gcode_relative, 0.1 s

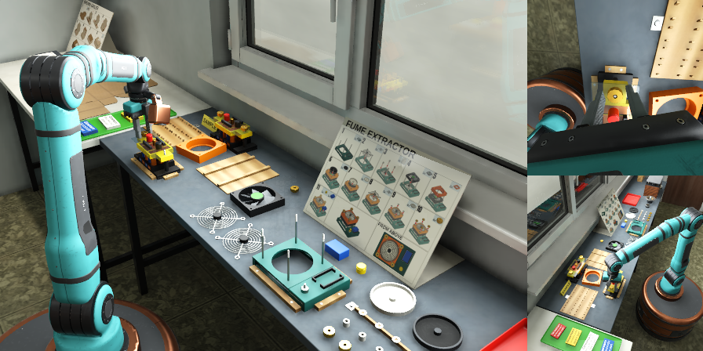R 332 569 94, -1 0 -100, 84 54 0, 38. Base. Camera 180 -1197 894, 27 83 -49, 95 -32 -2

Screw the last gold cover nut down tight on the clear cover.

G91 G1 X0.5 Y-1.1 Z4.2 A0.0 B0.0 C0.9 S37.7
